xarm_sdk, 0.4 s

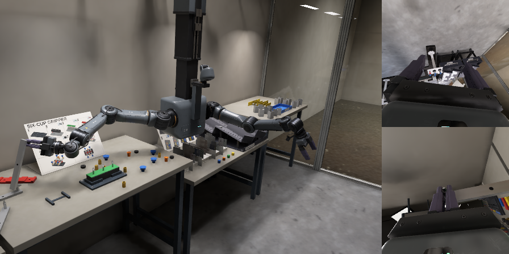R -58 -1016 1089, -63 -76 17, 12 -31 -94, 10. L 807 307 978, 43 37 -83, -9 93 36, 94. Base. Camera 1464 -1425 1658, -67 68 -31, 70 71 5
right.set_servo_cartesian([-58.3, -1016.3, 1089.4, -79.8, 16.4, 143.1])
right.set_gripper_position(92)
left.set_servo_cartesian([807.2, 307.2, 978.0, 156.2, 25.5, 174.7])
left.set_gripper_position(850)
base.move(0.0, 0.0, 0.0)

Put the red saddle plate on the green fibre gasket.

right.set_servo_cartesian([-54.8, -972.2, 1096.5, -82.4, 13.7, 139.7])
right.set_gripper_position(3)
left.set_servo_cartesian([807.0, 307.4, 977.9, 156.2, 25.5, 174.7])
base.move(0.0, -0.1, 0.0)
